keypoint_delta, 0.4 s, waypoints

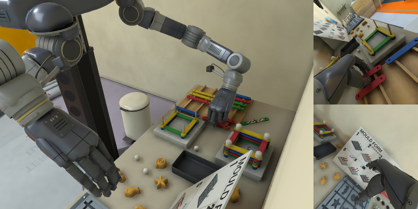R -153 344 280, 0 100 0, 90 0 -43, 96, tips 15 -12 123, 21 106 124, 4 106 125, -13 107 122, -28 104 102. L 192 590 689, 0 100 0, 65 0 76, 13, tips 15 -32 125, 24 -61 126, 7 -61 126, -10 -41 66, -21 -39 59. Base. Camera 1397, -4 58 81, 100 7 0

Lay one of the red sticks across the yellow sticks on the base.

R500500500500500500500500500 L500485500498500496504500503t501498499i500502499m500500499r500500499l500500499 B500500500
